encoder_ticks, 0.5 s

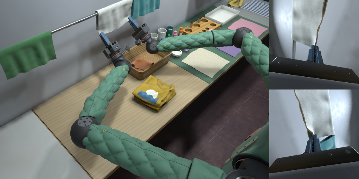R joints 85 45 -96 91 -62 -57 41, 1014 -236 365, 77 17 61, -62 0 78, 3. L joints 85 20 -97 83 -47 -76 25, 1018 -31 347, 79 0 61, 61 0 -79, 3. Torso joints 614. Base. Camera 144 620 1027, 48 -51 -71, -71 -70 2
3018,2564,961,3087,1343,1403,2513,3,3014,2279,945,2993,1511,1189,2327,3,614,0,0,2048

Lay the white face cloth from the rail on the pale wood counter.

3032,2606,951,3172,1389,1409,2467,0,3019,2311,946,3086,1544,1159,2275,0,613,0,0,2048
